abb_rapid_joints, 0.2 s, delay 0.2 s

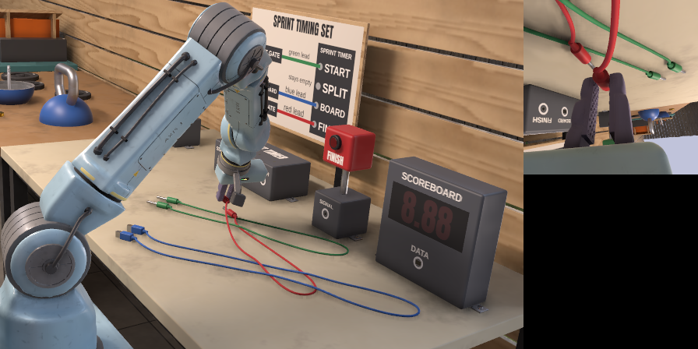R joints 11 38 44 109 -13 31 -63, 527 250 64, 7 46 -89, -99 15 0, 13. Torso joints 438. Base. Camera -223 -891 552, 57 76 -30, 81 -58 8
MoveAbsJ [11.4,38.5,43.9,108.6,-12.7,30.8,-62.7], vmax, fine, tool0;
g_MoveTo 12.5;
Set_torso [437.8];
Set_base [0.0,0.0,0.0];

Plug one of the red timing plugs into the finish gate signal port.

MoveAbsJ [8.6,32.5,34.1,112.8,-5.2,20.4,-45.2], vmax, fine, tool0;
g_MoveTo 0.0;
